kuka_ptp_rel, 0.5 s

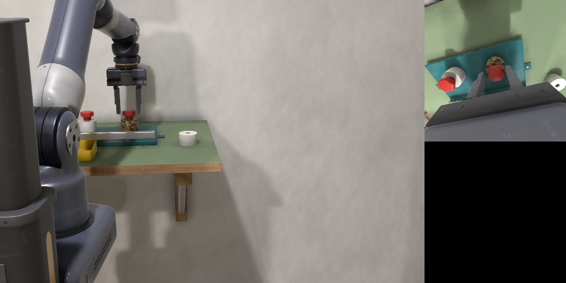R joints 4 47 57 0 75 166, 625 -38 76, 0 0 -100, 18 -98 0, 46. Torso joints 451. Camera -867 -366 406, 96 5 -27, 6 -100 0

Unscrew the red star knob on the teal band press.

PTP_REL {A1 0.03, A2 0.53, A3 0.53, A4 0.01, A5 -0.98, A6 0.46}
